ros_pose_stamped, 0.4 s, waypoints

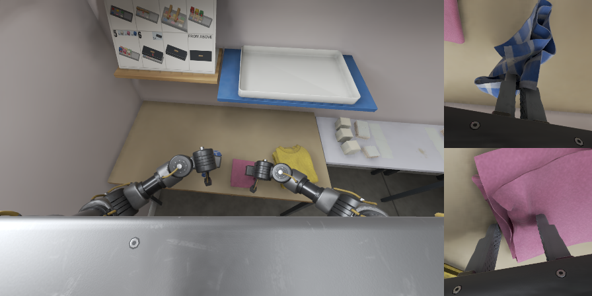R 452 -166 777, 34 3 -94, 13 99 7, 46. L 461 60 915, 45 1 -89, 13 99 8, 7. Base. Head 0 60. Camera 116 -1 1621, 50 0 -87, 0 -100 0
right_pose: {position: {x: 0.4518, y: -0.1662, z: 0.7767}, orientation: {x: 0.070, y: 0.983, z: 0.025, w: 0.169}}
right_gripper: {position: 0.0460}
left_pose: {position: {x: 0.4614, y: 0.0604, z: 0.9148}, orientation: {x: 0.075, y: 0.970, z: 0.024, w: 0.232}}
left_gripper: {position: 0.0074}
base: {forward: 0.0000, left: 0.0000, turn_left: 0.000}
head: {pan: 0.001, tilt: 1.048}

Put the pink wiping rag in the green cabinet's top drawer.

right_pose: {position: {x: 0.4531, y: -0.1529, z: 0.7746}, orientation: {x: 0.067, y: 0.983, z: 0.033, w: 0.166}}
right_gripper: {position: 0.0401}
left_pose: {position: {x: 0.4620, y: 0.0611, z: 0.9145}, orientation: {x: 0.075, y: 0.970, z: 0.023, w: 0.232}}
left_gripper: {position: 0.0068}
base: {forward: -0.0001, left: 0.0000, turn_left: 0.001}
head: {pan: 0.001, tilt: 1.043}
